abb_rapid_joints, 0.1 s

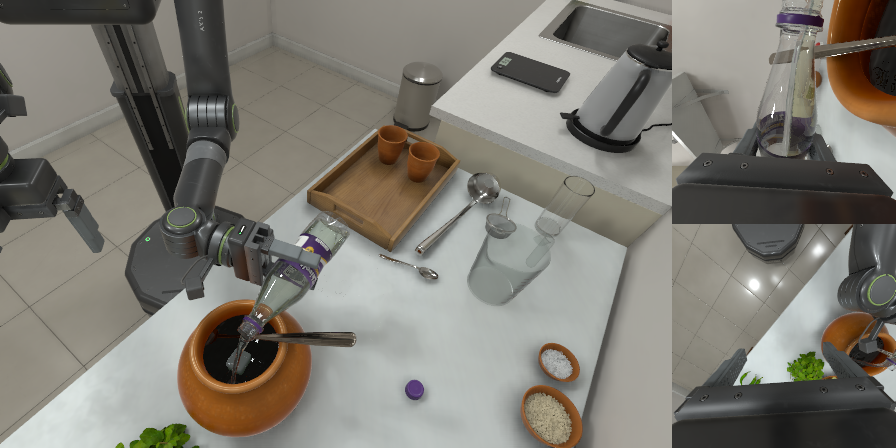R joints 64 -19 56 -2 -116 29, 608 59 297, 0 0 -100, 0 100 0, 110. L joints 24 1 69 96 71 -5, 626 393 207, 42 91 -6, -6 -4 -100, 57. Torso joints 845. Camera 937 358 692, -63 14 -76, 15 99 6
T_ROB_R: MoveAbsJ [63.8,-19.1,55.6,-2.0,-116.0,28.9], vmax, fine, tool0;
T_ROB_R: g_MoveTo 110.0;
T_ROB_L: MoveAbsJ [24.2,0.9,68.6,96.3,71.1,-5.3], vmax, fine, tool0;
T_ROB_L: g_MoveTo 57.0;
Set_torso [844.9];

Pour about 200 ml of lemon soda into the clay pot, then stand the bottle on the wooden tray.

T_ROB_R: MoveAbsJ [63.8,-19.2,55.7,-2.0,-116.0,28.9], vmax, fine, tool0;
T_ROB_L: MoveAbsJ [24.1,0.8,68.8,96.1,71.1,-5.9], vmax, fine, tool0;
T_ROB_L: g_MoveTo 54.6;
